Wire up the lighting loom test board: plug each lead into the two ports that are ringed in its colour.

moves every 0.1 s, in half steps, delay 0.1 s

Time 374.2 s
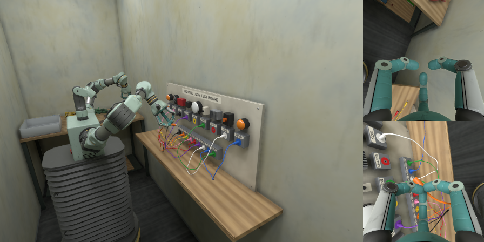C519 R484597510559579484424561520001t500493629i510503633m492503633e438565451 L379595696501581559501441581022t500519633i516490632m483490633e311568667

R460498622502472501500
R460500622501472498500
R460498622501472498500e520474587
R461498620501472498500e517476589
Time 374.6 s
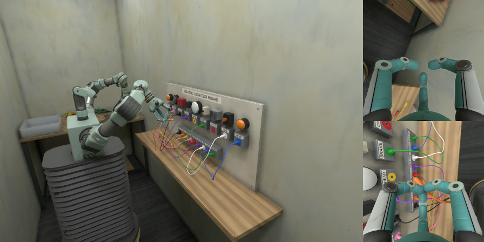C519 R477597532561579494422562507001t500493629i510503633m492503633e442560466 L379595696501581559501441581022t500519633i516490632m483490633e311568667

R461498620502474501500e513478592
R461498620502474501500e517486594
R461498620500472500500
R461498620501472498500
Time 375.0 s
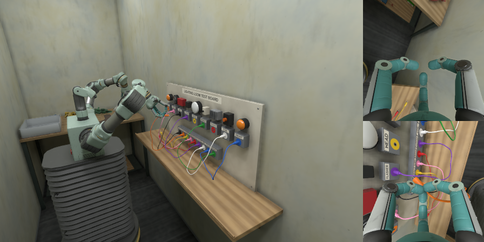C519 R470597554561579504421562494001t500493629i510503633m492503633e444556483 L378595696501581559501441581022t500519633i516490632m483490633e311568667

R461498620501472498500
R461500620503472499500
R463502619503472499500
R464506615503472499500
